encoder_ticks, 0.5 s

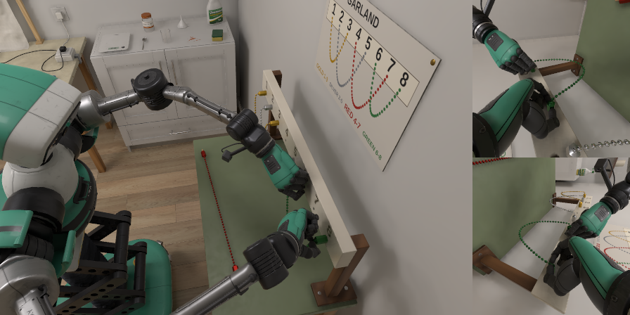R joints 128 58 -108 81 126 -44 -100, 689 -275 246, 79 -7 -61, -1 99 -12, 0, tips 19 36 105, 19 54 107, 7 43 74, -10 40 66, -21 39 59. L joints 117 6 -95 59 92 -40 -55, 710 -117 246, 79 4 -62, 5 99 12, 4, tips 18 -33 106, 18 -59 108, 6 -45 62, -10 -43 56, -22 -42 51. Torso joints 172. Base. Camera 474 -561 869, 10 67 -73, 99 -17 -2
3504,2712,815,2971,3482,1545,914,0,19,36,105,19,54,107,7,43,74,-10,40,66,-21,39,59,3379,2115,972,2720,3090,1589,1420,4,18,-33,106,18,-59,108,6,-45,62,-10,-43,56,-22,-42,51,172,0,0,2048

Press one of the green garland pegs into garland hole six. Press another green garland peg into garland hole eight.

3482,2680,825,2918,3498,1540,893,0,18,39,105,20,50,106,7,43,71,-10,40,63,-21,39,57,3379,2114,972,2715,3089,1590,1417,0,18,-50,97,21,-43,98,6,-45,62,-10,-43,55,-22,-42,51,172,0,0,2048
